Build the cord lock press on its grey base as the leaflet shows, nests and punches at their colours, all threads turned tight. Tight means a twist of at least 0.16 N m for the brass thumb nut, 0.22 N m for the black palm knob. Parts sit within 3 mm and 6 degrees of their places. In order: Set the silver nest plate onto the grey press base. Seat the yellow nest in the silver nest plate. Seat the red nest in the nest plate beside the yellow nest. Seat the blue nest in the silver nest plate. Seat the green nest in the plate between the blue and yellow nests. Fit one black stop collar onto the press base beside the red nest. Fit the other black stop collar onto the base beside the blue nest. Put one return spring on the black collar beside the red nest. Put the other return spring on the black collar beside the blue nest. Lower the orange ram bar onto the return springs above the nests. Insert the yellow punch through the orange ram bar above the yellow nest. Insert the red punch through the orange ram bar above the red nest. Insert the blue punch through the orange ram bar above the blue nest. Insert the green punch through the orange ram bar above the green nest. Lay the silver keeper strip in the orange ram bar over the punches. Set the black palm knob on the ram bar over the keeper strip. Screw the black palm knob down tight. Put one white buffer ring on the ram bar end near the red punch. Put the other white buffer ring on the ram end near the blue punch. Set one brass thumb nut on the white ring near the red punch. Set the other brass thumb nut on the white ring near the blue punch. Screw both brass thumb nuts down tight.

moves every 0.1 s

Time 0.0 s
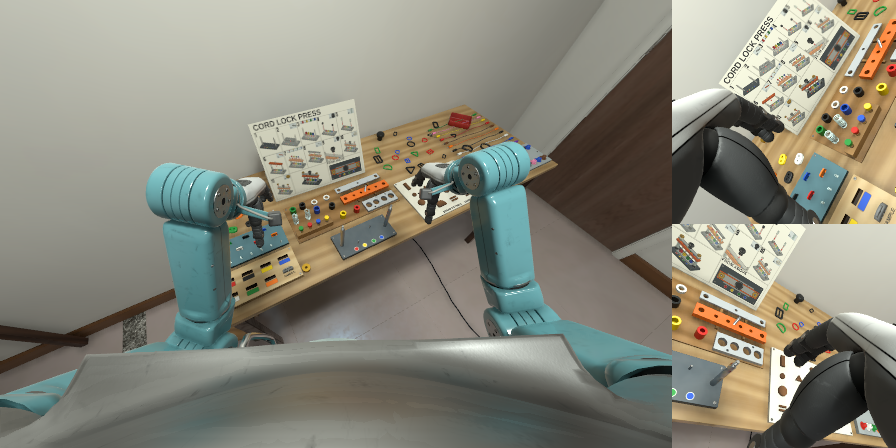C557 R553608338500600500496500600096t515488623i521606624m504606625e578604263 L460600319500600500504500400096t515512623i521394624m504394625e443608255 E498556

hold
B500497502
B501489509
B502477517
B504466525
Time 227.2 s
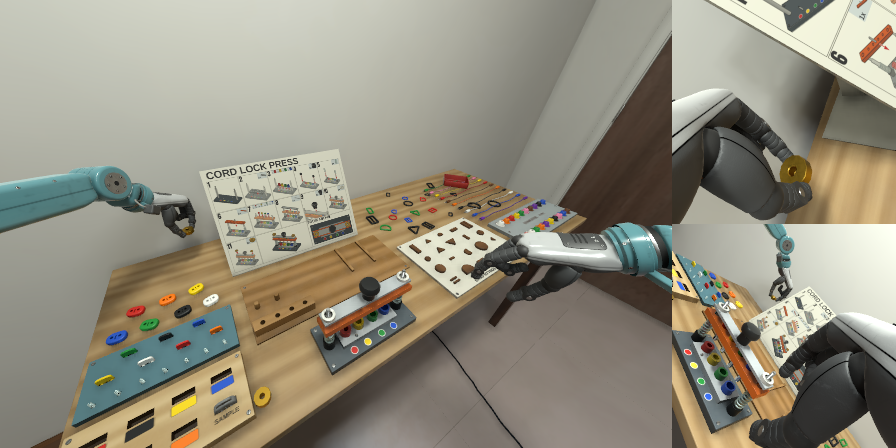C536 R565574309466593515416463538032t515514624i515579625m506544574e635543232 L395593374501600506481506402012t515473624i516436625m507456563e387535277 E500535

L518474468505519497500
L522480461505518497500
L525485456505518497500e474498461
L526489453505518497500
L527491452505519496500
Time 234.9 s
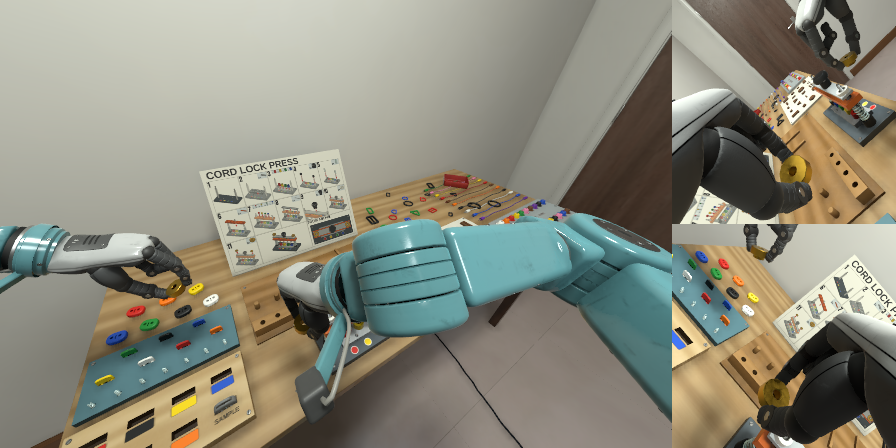C536 R488578295493600506432491572012t515528624i515566625m506545563e580550297 L433574309534593515416538462012t515473624i516436625m507456563e364543231 E500535

R551497519504492504500
R552497516504492504500
R553498515504492504500
R554498513504493504500
R554498511504493504500
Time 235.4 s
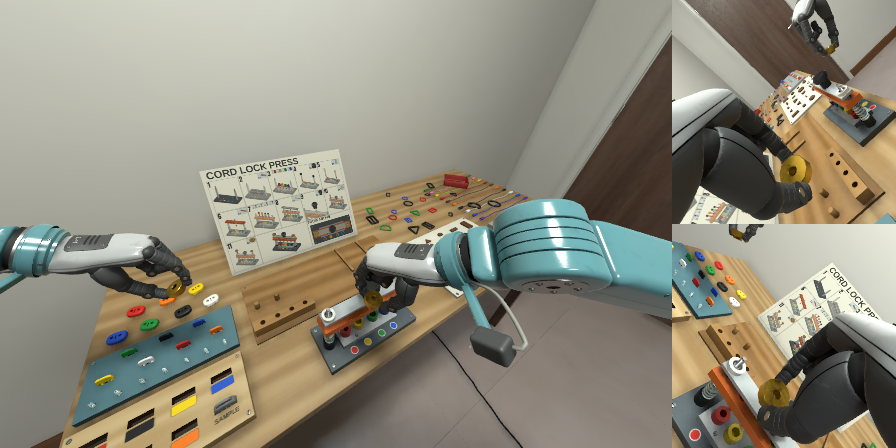C536 R518576305483598512422479559012t515528624i515566625m506545563e615554275 L433574309534593515416538462012t515473624i516436625m507456563e364543231 E500535

R554498509503492504500
R554498508503492504500
R555498507503493504500
R555498505503493504500
R555498504503493505500
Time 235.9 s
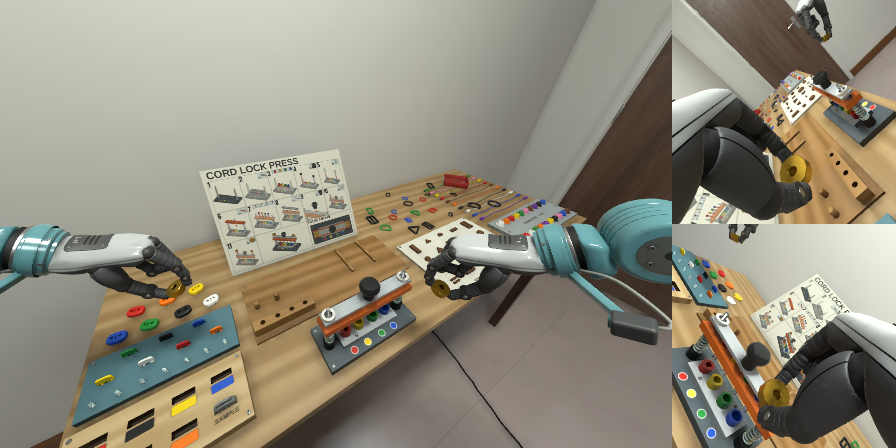C536 R546575309473595514417469547012t515528624i515566625m506545563e632549245 L433574309534593515416538462012t515473624i516436625m507456563e364543231 E500535

R552498504503492505500
R541498503503494504500
R528498502502495502500
R514499500
R504500500500499500500
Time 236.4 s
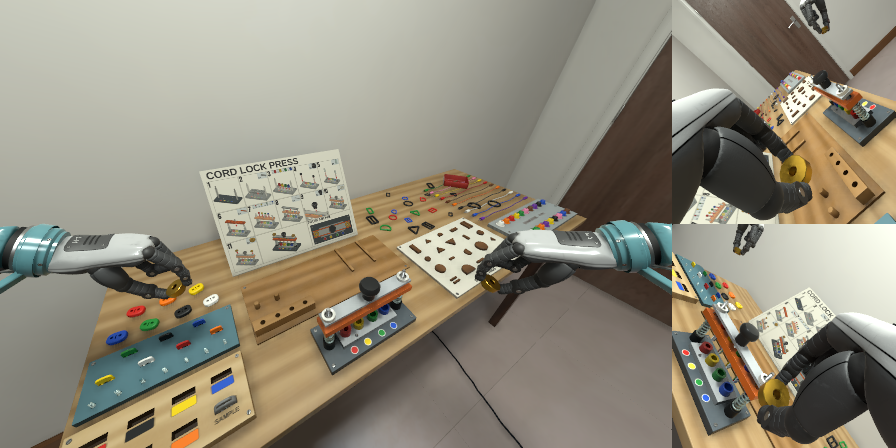C536 R565574311466593515415462537012t515528624i515566625m506545563e635545234 L433574309534593515416537462012t515473624i516436625m507456563e364543231 E500535

hold
hold
B500499501
B500494506
B500484516
B500472527
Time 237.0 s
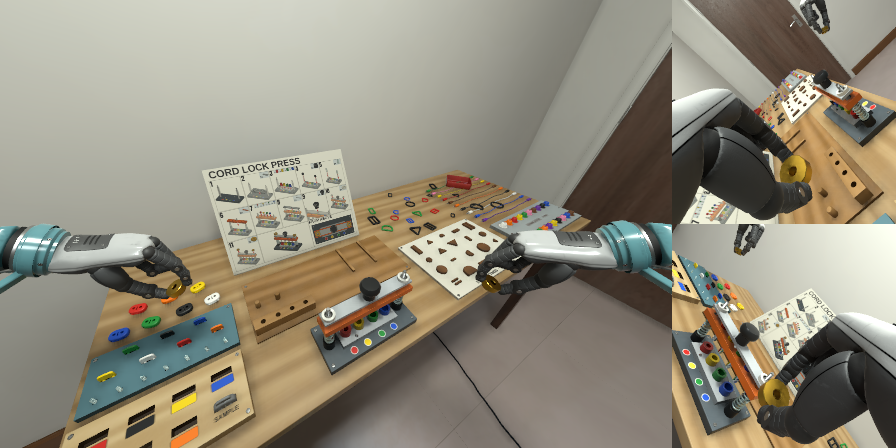C536 R565574310466593515415463537012t515528624i515566625m506545563e635545234 L434575309534593515416538462012t515473624i516436625m507456563e365543231 E500535

B501461538
B501452547
B502445554
B502440559
B502436563
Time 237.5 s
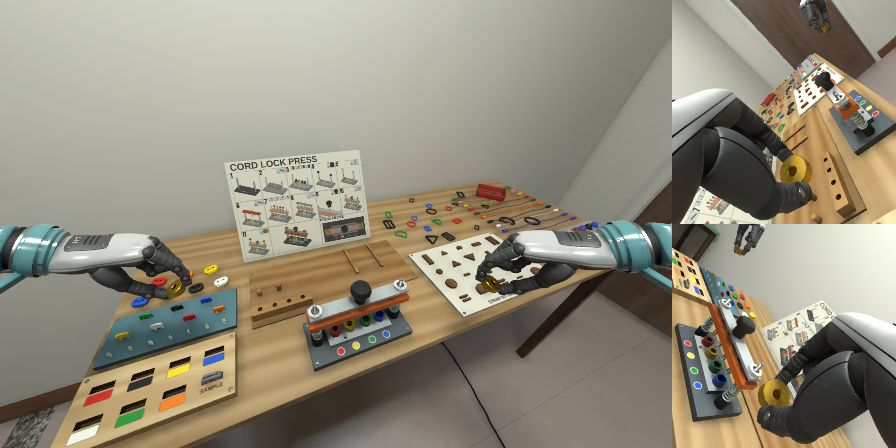C536 R565574311466593515415463537012t515528624i515566625m506545563e635545234 L433574309534593515416538462012t515473624i516436625m507456563e364543231 E500535

B503435564
B503436563
B503439561
B502444556
B501451549
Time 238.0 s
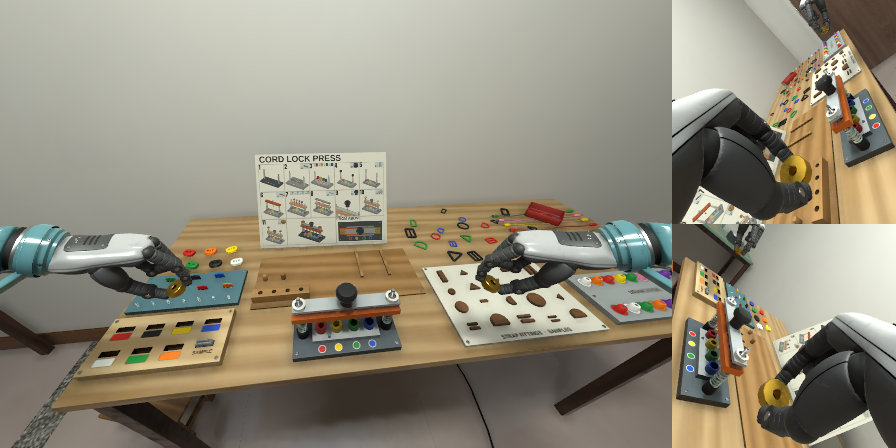C536 R565574311466593515415462537012t515528624i515566625m506545563e635545234 L433574309534593515416537462012t515473624i516436625m507456563e364543231 E500535

B501460540
B501470530
B500481519
B500492508
hold
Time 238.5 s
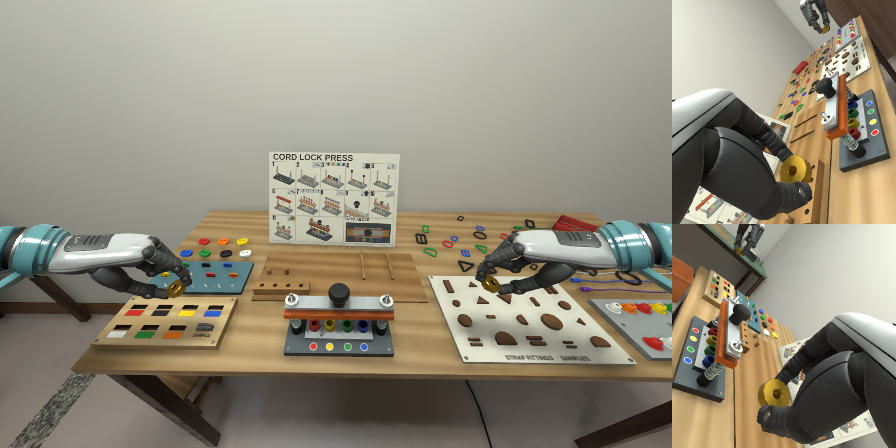C536 R564574311465593515415462537012t515528624i515566625m506545563e634545234 L433574309534593515415537462012t515473624i516436625m507456563e364543231 E500535

hold
hold
hold
Lt503482495m500499500
hold
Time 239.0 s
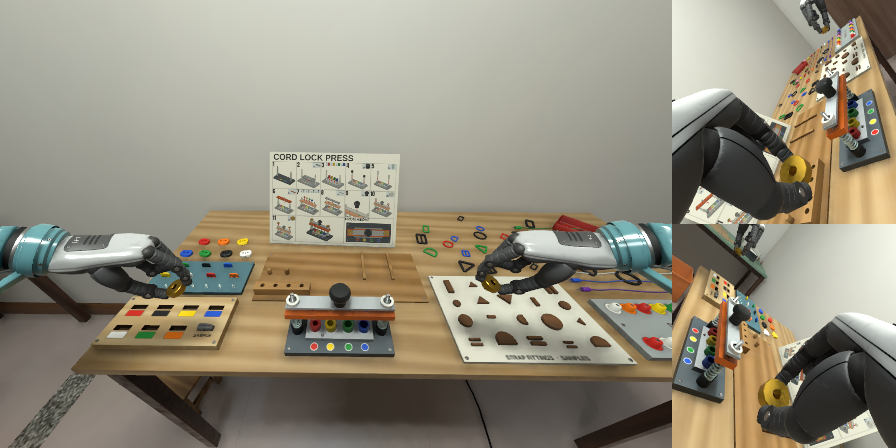C536 R565574310466593515415462537012t515528624i515566625m506545563e635545234 L433574309534593515416537462012t516473624i516436625m507456563e364543231 E500535

hold
R495501501500497499500 L506501501499497501500
R489502502499494497500 L512503502498493503500
R482504503499490495500 L521505503497489504500
R476506504499486493500 L528506504496485505500
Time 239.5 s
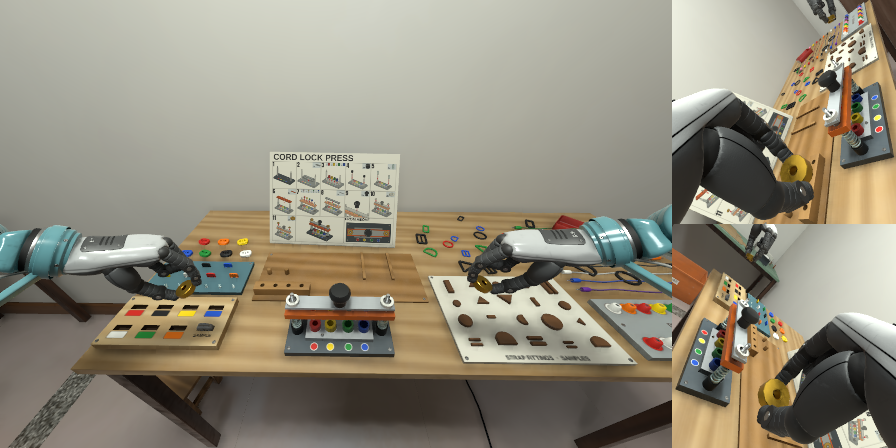C536 R560575311468594512411466530012t515528624i515566625m506545563e634548240 L438576309529594516418533453013t517473624i516436625m507455563e364543233 E500535

R472507505498484493500 L531506504496483506500t500481495
R471507505498483493500 L532506505496483506500
R471507505499483492500 L532506505495482506500
R471507504499484492500 L531507505495482505500
R471507504500484492500 L531506506495482504500e519482544
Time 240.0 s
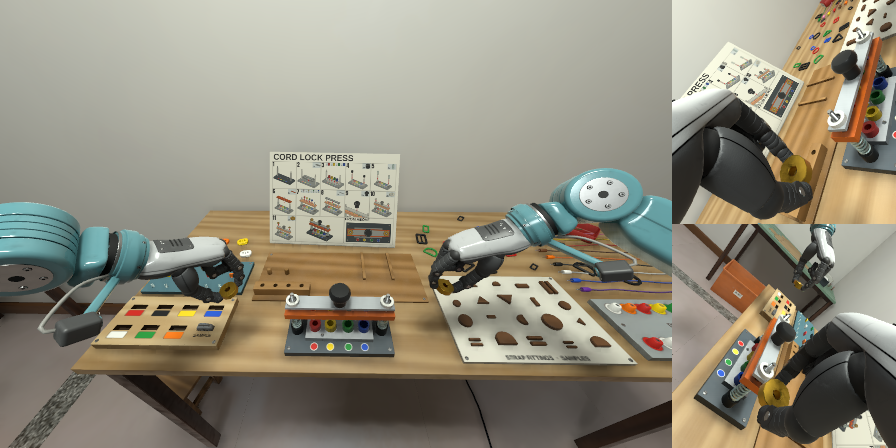C536 R547579313479598502402479505012t515528624i515566625m506545563e623556263 L453579311515598514432520430012t516473624i516436625m507455563e369537250 E500535

R471507504501484493500 L531506506494482504500
R471507504501484493500 L531506506494482503500
R471507504501484492500e470498532 L531507506494482503500
R471507503502484492500e468496530 L530507506494482503500
R473507503502484493500e468497527 L530506506494483503500
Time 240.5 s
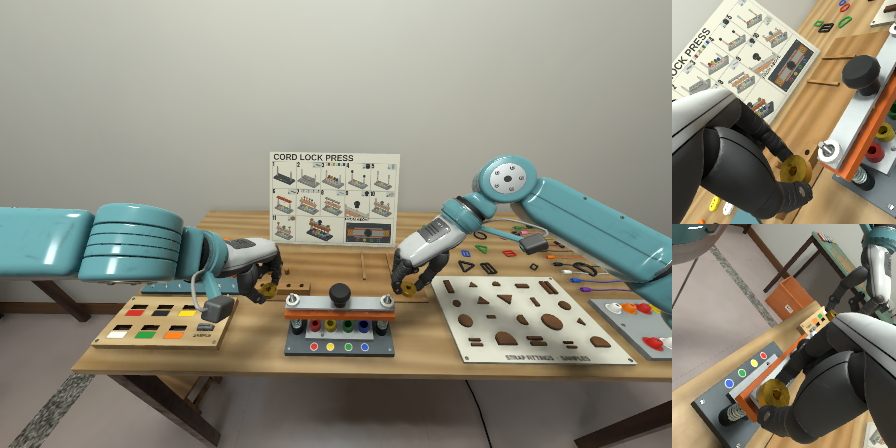C536 R531583315494600499404494473012t515528624i515566625m506545563e607557281 L470583315504600505459506409012t516473624i516436625m507455563e387528275 E500535

R478506502501488495500e474498520 L524505504495487502500
R485503502501488497500 L516504503496487501500
R493501501501474498500 L507502501498473501500
R498500500501457499500 L503501500500456500500e543490522
R499500500500448500500e459488521 L501500501500447500500
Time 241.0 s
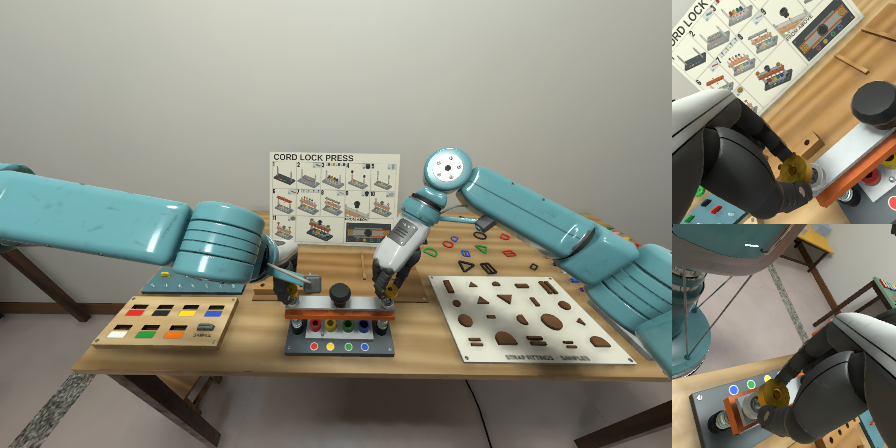C536 R524585316501600500419500441012t515528624i515566625m506545563e592556292 L478585316500600500494500400012t516473624i516436625m507455563e406524288 E500535

R499500500500446500500e460473519 L500499500500444500500e552490518
R500499500500446500500e463462515 L500499499500444500500e554479510
R500499500500450500500e466461510 L500500499500444501500e553469501
R500499500500468500500 L499499500500444501500e547478499
L500499500501448500500e537487498
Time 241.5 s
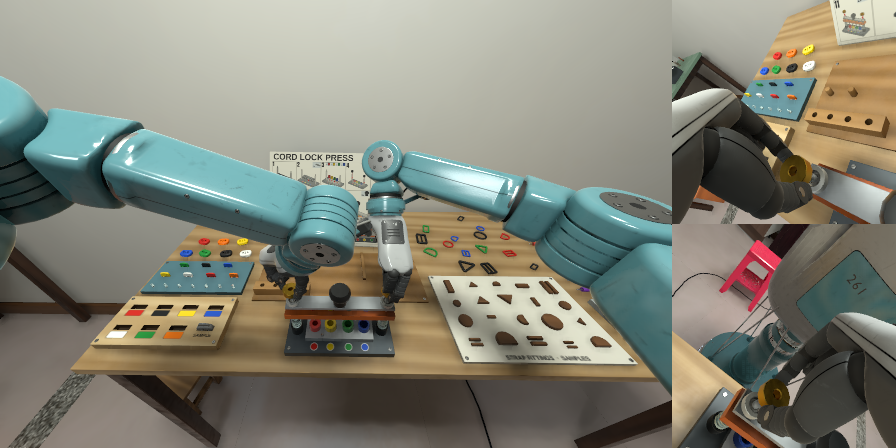C536 R524585316500600499502499400012t515528624i515566625m506545563e574541298 L478585316500600500587500451012t516473624i516436625m507455563e432514293 E500535

R501501500501498500500 L500499500501468500500
L501499500500488500500
hold
hold
hold
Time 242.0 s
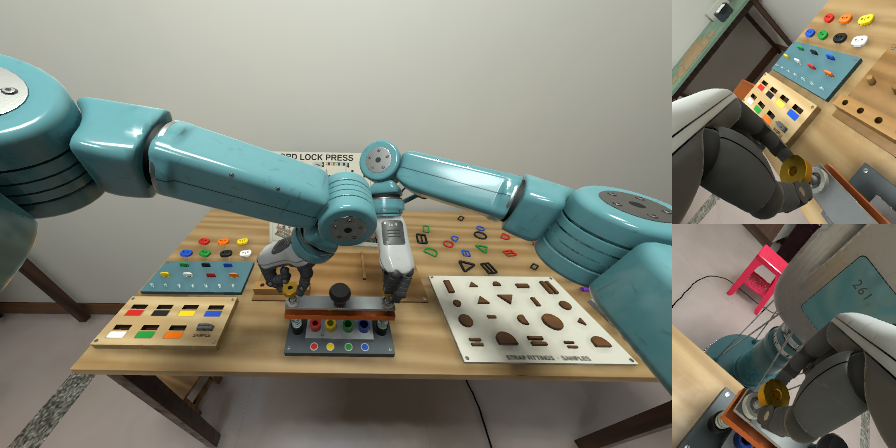C536 R524585316501600500503500400012t515528624i515566625m506545563e574540298 L478585316500600501598500478012t516473624i516436625m507455563e438513292 E500535

L500500501
L500500502499500501500
L500501502
hold
L500503500
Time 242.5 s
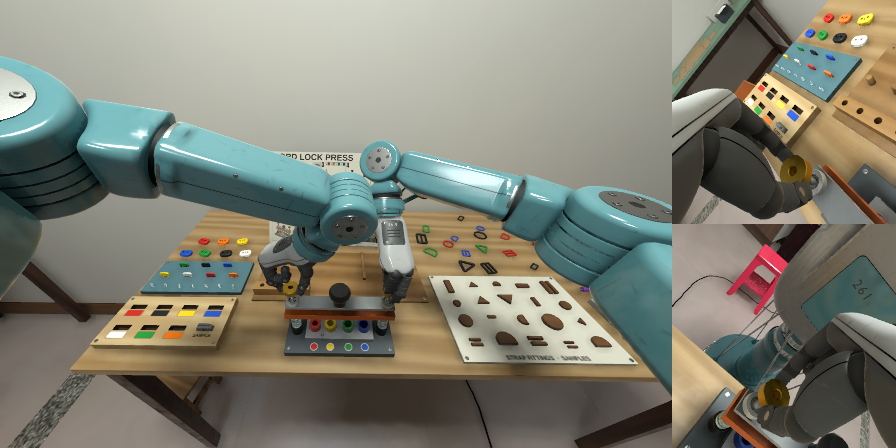C536 R524585316500600500503500400012t515528624i515566625m506545563e574540298 L478585316499600500598501478012t516473624i516436625m507455563e438513293 E500535

L500504499
L500505499
L500504500
L500504500
L500504500
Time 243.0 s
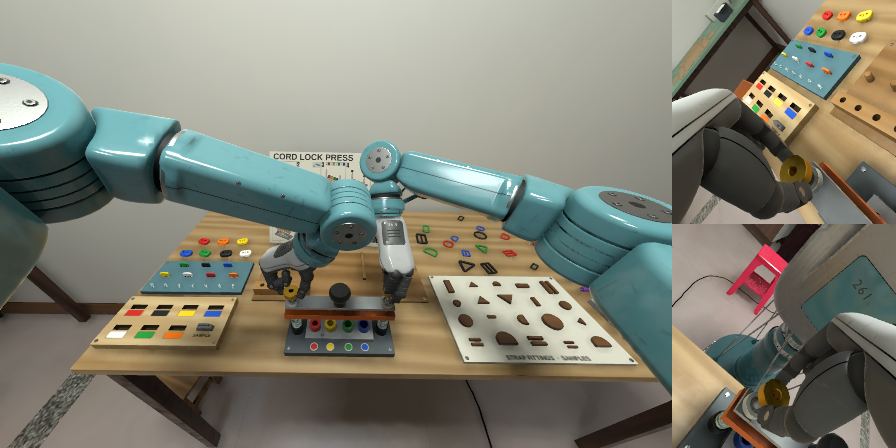C536 R524585316500600500503500400012t515528624i515566625m506545563e574540298 L478588316499600500598501478012t516473624i516436625m507455563e439515293 E500535

L500505500
L500504500
L500502500
hold
R500500500499500500500
hold
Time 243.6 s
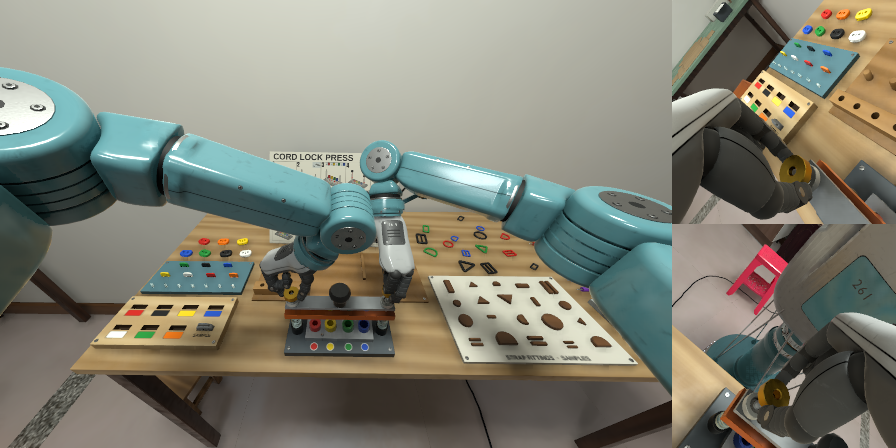C536 R524585316501600500503500400012t515528624i515566625m506545563e574541298 L478589316499600500598501478012t515473624i515436625m507455563e439515294 E500535

hold
Re499496500
R499500502499500500500
R499500503497500501500e496495500
Re497495500
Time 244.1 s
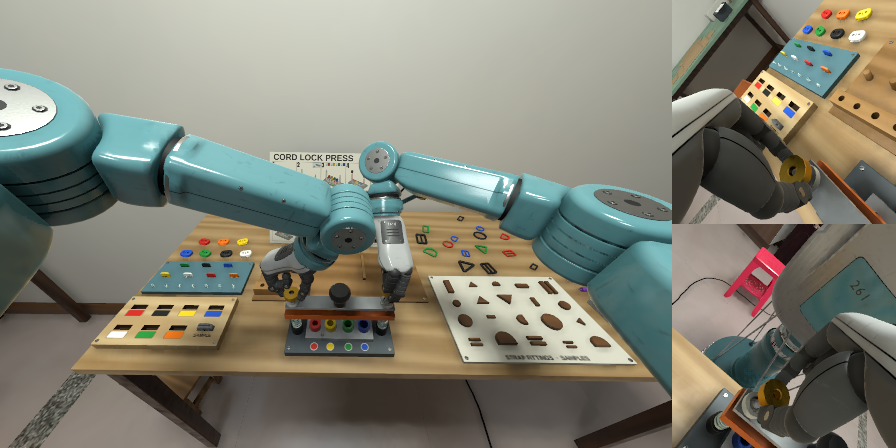C536 R524585316500600497503497400012t515528624i515566625m506545563e573540298 L478589316499600500598501478012t515473624i515436625m507455563e439516294 E500535

R500500501
R500502500e501495499
R500504500e500495500
R500504500e500495500
R500504500e499496500
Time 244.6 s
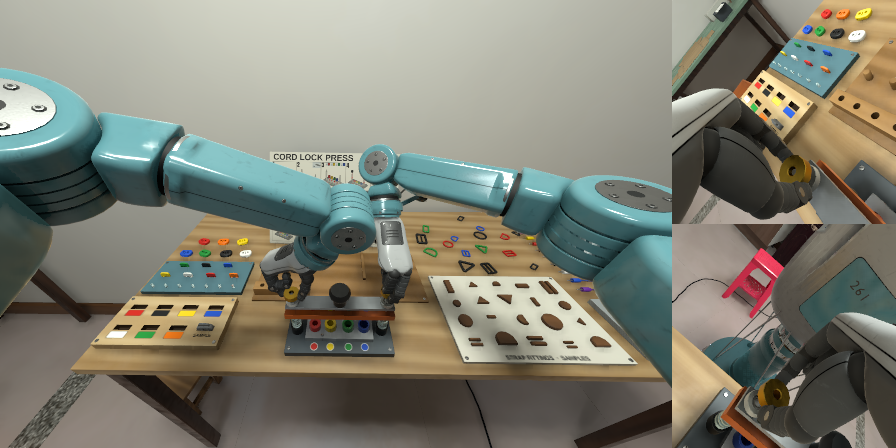C536 R524586316500600497503497400012t515528624i515566625m506545563e573537298 L478589316499600500598501478012t515473624i515436625m507455563e439516294 E500535

R500505501
R500504501
R500505500
R500505500
hold
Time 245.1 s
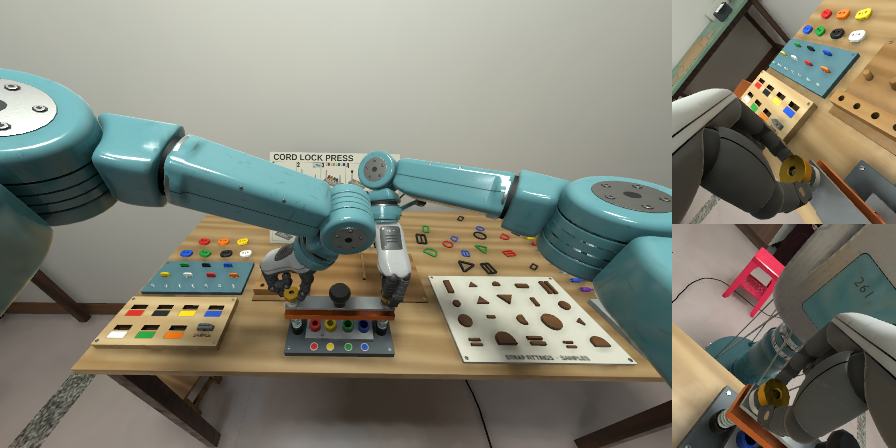C536 R524589316500600497503497400012t515528624i515566625m506545563e573538298 L478589316499600500598501478012t515473624i515436625m507455563e439516294 E500535

hold
R500500501 L500500500
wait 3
Rt503515496i502483495
hold
R500500500500508500500t503519494i503479493 L500500501500508500500t502478493i503521492
R499500500500527499500t503520494i504478493 L500500501500527500500t502477493i503522492
R499501500500544499500t503521494e533499492 L500500501500544499500t502477492
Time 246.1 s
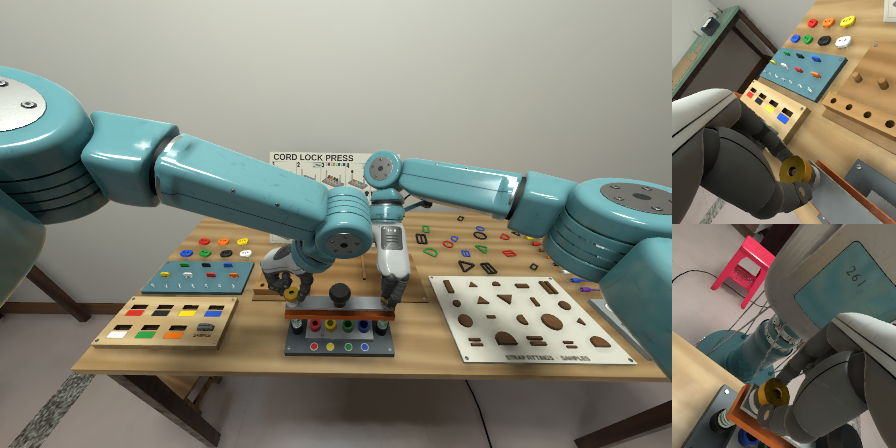C536 R524589316500600497486497401012t515529624i515566625m506545563e576538298 L478589316499600500593501462012t516473624i515436625m507455563e437515293 E500535

R499501500500551499500 L500500501500551499500
R499500501500552499500 L500501501500551499500i504523491e465493491
R499501501500551499500 L500501502500551500500
R499501501501551500500e541491477 L500500501500551500500
R499501501501552500500 L501500501500551499500
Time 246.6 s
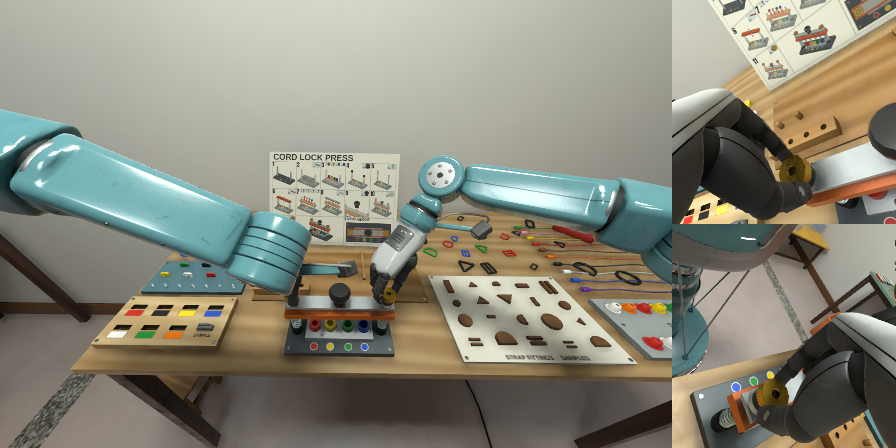C536 R524589316500600499412500452012t515528624i517565625m506545563e599536288 L478589317500600500524500403012t516473624i515436625m507455563e417512288 E500535

R499500501501551500500 L501501501500550499500e453509483
R499500501500547501500 L501500500500547499500
R499500501500544501500t503523492e513470482 L501500500500544500500
R499500501500540501500 L501501500500540500500e477503486
R499500501500536501500 L501501499499536500500e487496489
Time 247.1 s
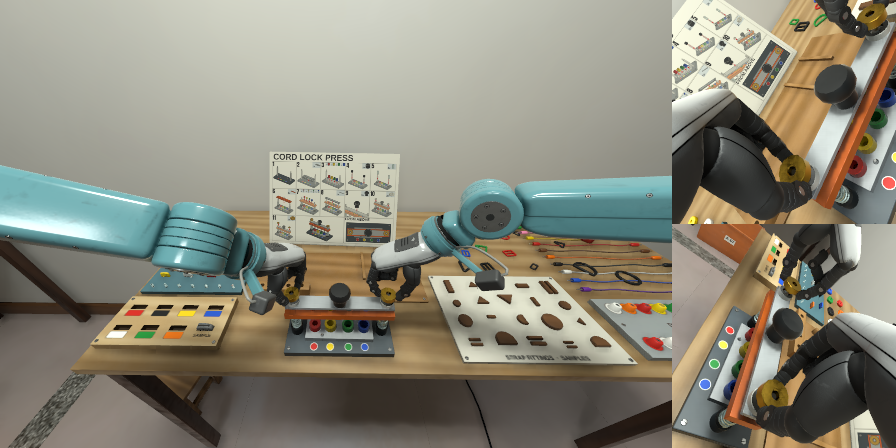C536 R524589316500600500404500527012t515527624i517564625m506545563e609523278 L478589317500600500450500413012t516473624i515436625m507455563e397516280 E500535

R500501500500533501500e497483495 L501501499499534500500
R500501500500533500500e499501501 L501500500500534499500
R500501501500534500500t506524493i502481493e500516507 L502500499500534499500e491522503
R500500502500535500500e496519512 L501500499500534500500
R500501502500537500500 L501501499500536500500
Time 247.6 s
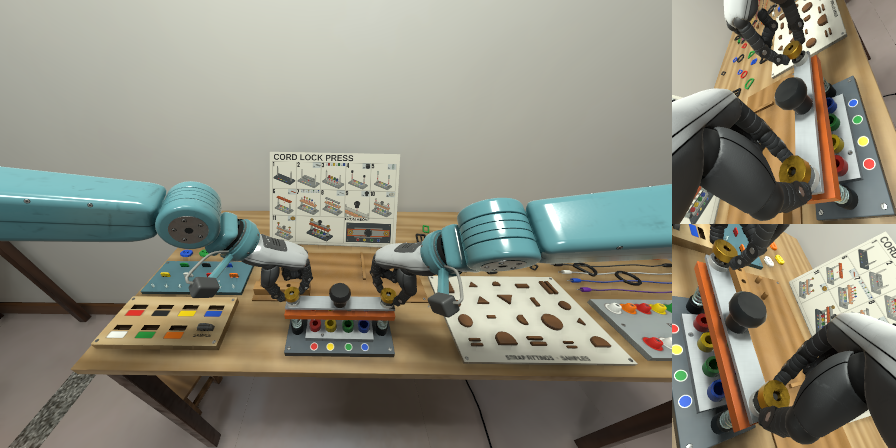C536 R524589316499600500442500581012t513527624i516564625m506545563e608523278 L479589317500600499407500464012t515473624i515436625m507455563e393522279 E500535

R501501501500541499500 L501501499500540500500
R501501501500545499500 L501500498500544500500
R501501501500548499500e458492524 L501501498500549500500e524521521
R501501501500551499500 L501501498500552500500
R501501501500553499500e449490520 L501501498500552500500
